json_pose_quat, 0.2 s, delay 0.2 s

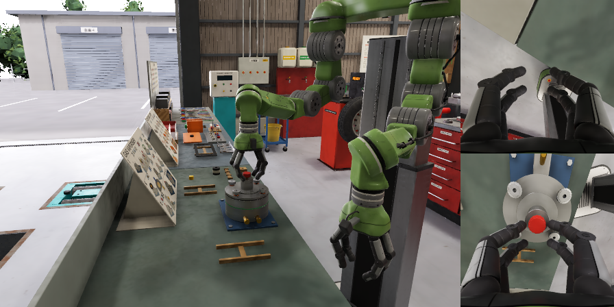R 497 -108 161, 0 0 -100, -97 23 0, 34, tips 18 -25 147, 18 25 147, -18 25 147, -18 -25 147. L 514 354 100, -1 0 -100, 18 -98 0, 37, tips 19 27 146, 18 -26 147, -18 -26 147, -18 27 146. Base. Camera 1040 719 519, -48 -83 -28, -87 50 -1
{"right": {"position": [0.497, -0.108, 0.161], "rotation": [0.002, 0.621, -0.784, -0.001], "gripper": 0.034, "thumb": [0.018, -0.025, 0.147], "index": [0.018, 0.025, 0.147], "middle": [-0.018, 0.025, 0.147], "ring": [-0.018, -0.025, 0.147]}, "left": {"position": [0.514, 0.354, 0.100], "rotation": [0.001, 0.996, 0.089, -0.003], "gripper": 0.037, "thumb": [0.019, 0.027, 0.146], "index": [0.018, -0.026, 0.147], "middle": [-0.018, -0.026, 0.147], "ring": [-0.018, 0.027, 0.146]}, "base": [0.000, 0.000, 0.000]}

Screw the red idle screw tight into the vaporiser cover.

{"right": {"position": [0.481, -0.111, 0.160], "rotation": [0.003, 0.905, -0.426, -0.001], "gripper": 0.033, "thumb": [0.018, -0.025, 0.146], "middle": [-0.018, 0.025, 0.146], "ring": [-0.018, -0.024, 0.147]}, "left": {"position": [0.514, 0.355, 0.100], "gripper": 0.038, "index": [0.018, -0.027, 0.146], "middle": [-0.018, -0.027, 0.146]}}
